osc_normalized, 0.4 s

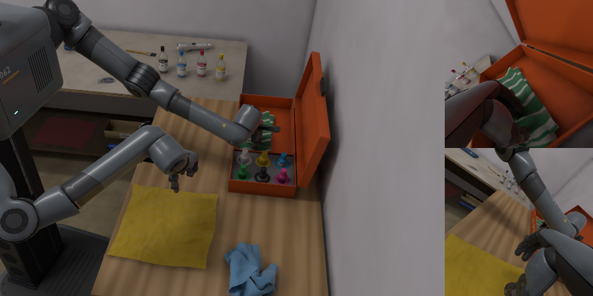R 520 36 135, 0 1 -100, 1 100 1, 52, tips 17 12 123, 27 81 124, 6 81 125, -13 40 66. L 664 384 23, 8 1 -100, 16 -99 0, 26, tips 17 -26 123, 25 -68 124, 6 -69 124, -13 -40 67. Base. Camera 850 -742 1027, -20 71 -67, 95 30 4

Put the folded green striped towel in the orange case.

[-0.001, -0.003, 0.000, 0.000, 0.000, 0.000, -0.09, 0.000, 0.000, 0.000, 0.000, 0.000, 0.000, 0.000, 0.000, 0.000, 0.000, 0.000, 0.000, 0.003, -0.003, -0.004, 0.000, 0.000, 0.000, 0.17, 0.004, 0.060, -0.003, 0.003, -0.047, 0.000, 0.000, -0.041, 0.001, 0.000, 0.000, 0.000, 0.000, 0.000, 0.000]
